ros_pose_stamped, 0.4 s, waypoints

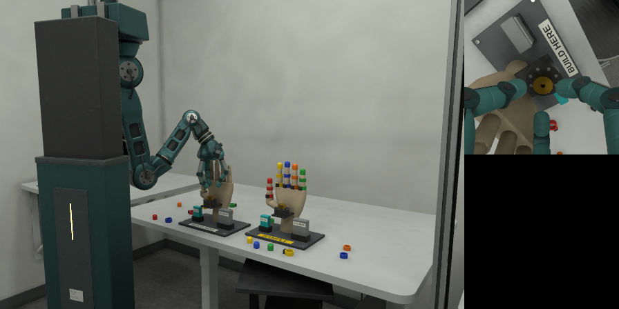R 292 -210 167, 0 -1 -100, -16 99 -1, 36, tips 0 -27 152, 22 13 151, -23 13 152. Base. Camera -947 -744 459, 93 34 -14, 34 -94 0
pose: {position: {x: 0.2916, y: -0.2103, z: 0.1667}, orientation: {x: 0.079, y: -0.997, z: 0.004, w: 0.003}}
gripper: {position: 0.0359}
thumb: {thumb_x: 0.0000, thumb_y: -0.0265, thumb_z: 0.1519}
index: {index_x: 0.0224, index_y: 0.0129, index_z: 0.1513}
middle: {middle_x: -0.0228, middle_y: 0.0131, middle_z: 0.1518}
base: {forward: 0.0000, left: 0.0000, turn_left: 0.000}

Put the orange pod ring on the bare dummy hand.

pose: {position: {x: 0.2424, y: -0.2870, z: 0.2031}, orientation: {x: -0.072, y: -0.997, z: 0.029, w: 0.017}}
gripper: {position: 0.0419}
thumb: {thumb_x: 0.0000, thumb_y: -0.0297, thumb_z: 0.1521}
index: {index_x: 0.0254, index_y: 0.0149, index_z: 0.1523}
middle: {middle_x: -0.0243, middle_y: 0.0141, middle_z: 0.1522}
base: {forward: -0.0001, left: 0.0000, turn_left: 0.001}
